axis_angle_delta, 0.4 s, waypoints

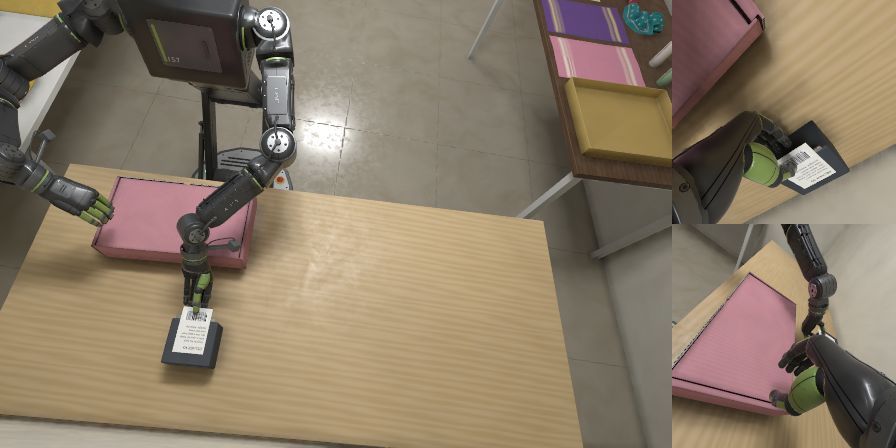R 507 -181 157, 1 7 -100, 18 98 7, 35, tips 15 22 124, 21 72 125, 4 72 125, -12 73 122, -28 75 109. L 721 109 73, 96 -1 -28, 28 0 96, 22, tips 15 -28 125, 21 -65 125, 4 -66 125, -13 -66 122, -28 -68 109. Base. Camera 910 390 1082, -43 5 -90, -8 99 10

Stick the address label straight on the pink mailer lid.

right thumb: 0.0 0.0 0.0; index: 0.0 0.0 0.0; middle: 0.0 0.0 0.0; ring: 0.0 0.0 0.0; little: 0.0 0.0 0.0
left position: 0.9 -0.2 0.0; rotation: -0.06 -0.99 -0.11 3.9; gripper: 2.3; thumb: 0.0 0.0 0.0; index: 0.0 -0.1 0.0; middle: 0.0 0.1 -0.1; ring: 0.0 0.0 0.0; little: 0.0 0.0 0.0
base: 0.0 0.0 0.0
